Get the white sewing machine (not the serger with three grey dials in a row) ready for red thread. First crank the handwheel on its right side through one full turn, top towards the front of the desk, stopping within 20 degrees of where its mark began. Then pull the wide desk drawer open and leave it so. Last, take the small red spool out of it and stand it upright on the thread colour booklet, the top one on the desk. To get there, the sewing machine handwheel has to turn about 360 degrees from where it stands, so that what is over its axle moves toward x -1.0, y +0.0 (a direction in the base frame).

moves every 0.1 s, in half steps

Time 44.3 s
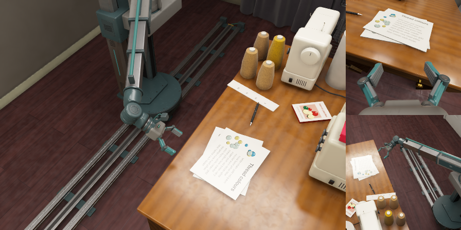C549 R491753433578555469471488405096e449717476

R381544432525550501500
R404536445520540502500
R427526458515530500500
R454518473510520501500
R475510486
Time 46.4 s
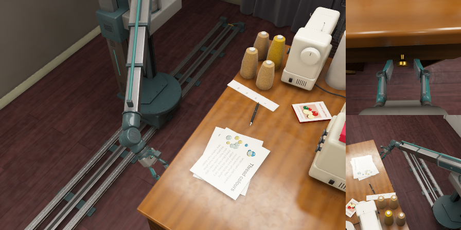C549 R479785418560571462446501416052e446738464

hold
hold
R500500500500500500460
R500500500500500500460
R500500500500500500460
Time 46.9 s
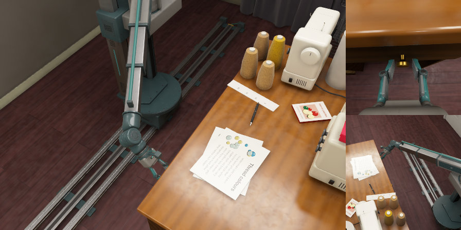C549 R479785418560571462446500416038e446738464

R500500500500500500467
hold
hold
R494500500
R483500507
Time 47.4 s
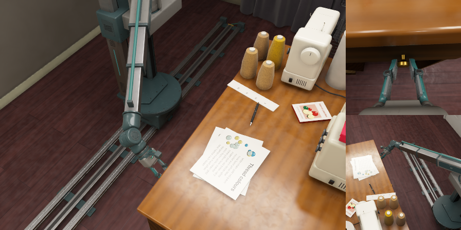C549 R479785418560571463447501416029e446738464

R462500520
R441500534
R422500547
R407500557
R397500562
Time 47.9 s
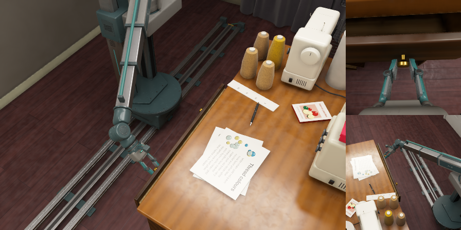C549 R465785427560570462447501415029e435738471

R391500567
R389500566
R389500566
R389500566
R389500568
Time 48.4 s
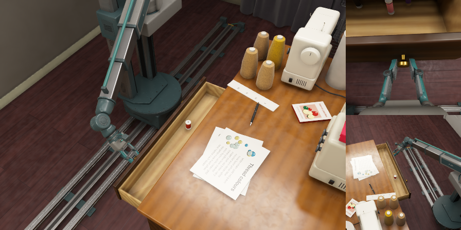C549 R442785442560570462447501415029e415738485

R389500568
R389500568
R391500567
R392500565
R399500561
